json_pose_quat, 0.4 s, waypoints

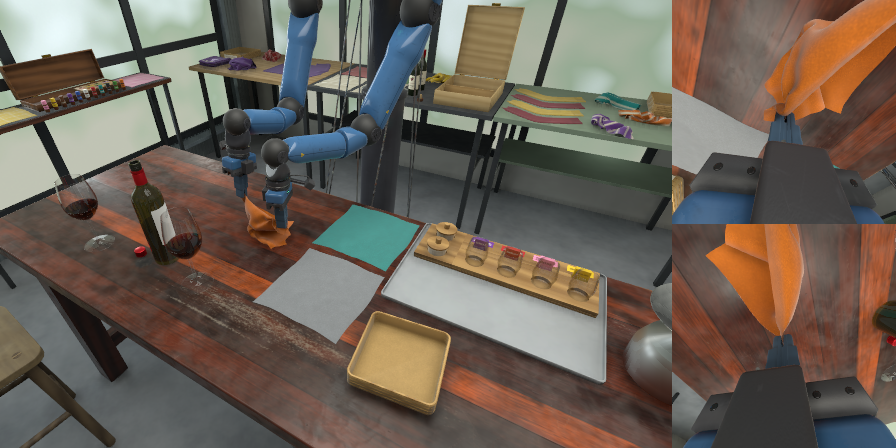R 574 -97 111, 13 0 -99, 99 0 13, 2. L 583 81 73, 4 1 -100, -90 -43 -4, 2. Base. Camera 1207 756 724, -64 -49 -59, -60 80 -1
{"right": {"position": [0.574, -0.097, 0.111], "rotation": [0.044, 0.706, 0.706, 0.046], "gripper": 0.002}, "left": {"position": [0.583, 0.081, 0.073], "rotation": [0.012, -0.847, 0.532, -0.014], "gripper": 0.002}, "base": [0.000, 0.000, 0.000]}

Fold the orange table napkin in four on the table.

{"right": {"position": [0.579, -0.098, 0.129], "rotation": [0.067, 0.704, 0.704, 0.070], "gripper": 0.003}, "left": {"position": [0.583, 0.086, 0.107], "rotation": [0.052, -0.782, 0.619, -0.052], "gripper": 0.004}, "base": [0.001, 0.000, 0.000]}
